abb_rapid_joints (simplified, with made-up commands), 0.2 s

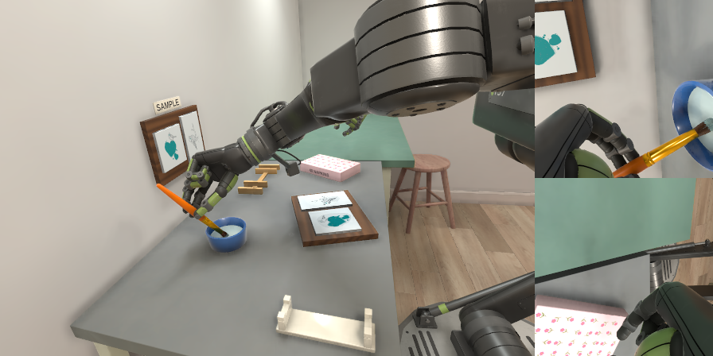R joints 69 91 -71 114 -64 80 -11, 363 -342 119, 50 64 -59, -71 -8 -70, 8, tips 15 30 125, 16 63 125, 7 44 75, -10 40 66, -22 39 59. L joints 93 16 -113 81 30 -71 38, 659 126 102, 43 70 -58, -85 52 0, 8, tips 15 -35 125, 24 -57 126, 6 -58 125, -10 -43 56, -22 -42 51. Torso joints 282. Base. Camera 433 568 341, 18 -91 -38, -98 -15 -11
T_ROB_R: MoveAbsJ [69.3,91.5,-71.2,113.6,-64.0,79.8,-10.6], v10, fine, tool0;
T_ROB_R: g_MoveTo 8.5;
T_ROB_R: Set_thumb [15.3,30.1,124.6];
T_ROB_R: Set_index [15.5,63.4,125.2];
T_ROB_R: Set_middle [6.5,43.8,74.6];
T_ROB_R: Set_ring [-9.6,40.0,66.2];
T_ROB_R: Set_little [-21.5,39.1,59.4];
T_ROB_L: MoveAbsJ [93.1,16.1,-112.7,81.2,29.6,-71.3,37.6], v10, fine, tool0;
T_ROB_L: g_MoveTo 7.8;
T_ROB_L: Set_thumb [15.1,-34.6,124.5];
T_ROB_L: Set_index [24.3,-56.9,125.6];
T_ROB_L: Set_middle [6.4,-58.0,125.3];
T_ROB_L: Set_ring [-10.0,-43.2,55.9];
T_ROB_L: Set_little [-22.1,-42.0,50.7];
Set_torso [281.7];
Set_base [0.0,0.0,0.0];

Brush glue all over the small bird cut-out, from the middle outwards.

T_ROB_R: MoveAbsJ [69.4,91.5,-71.1,113.6,-63.9,79.9,-10.6], v10, fine, tool0;
T_ROB_R: Set_thumb [15.2,30.5,124.3];
T_ROB_R: Set_index [15.4,63.8,125.2];
T_ROB_R: Set_middle [6.5,43.7,74.6];
T_ROB_R: Set_ring [-9.6,40.1,66.4];
T_ROB_R: Set_little [-21.4,39.1,59.5];
T_ROB_L: MoveAbsJ [96.0,16.2,-113.3,82.2,32.2,-71.4,37.0], v100, fine, tool0;
T_ROB_L: g_MoveTo 0.0;
T_ROB_L: Set_thumb [16.6,-51.6,118.6];
T_ROB_L: Set_index [21.7,-47.6,121.6];
T_ROB_L: Set_middle [5.7,-50.1,121.4];
T_ROB_L: Set_ring [-10.2,-43.0,55.8];
T_ROB_L: Set_little [-21.7,-42.1,50.7];
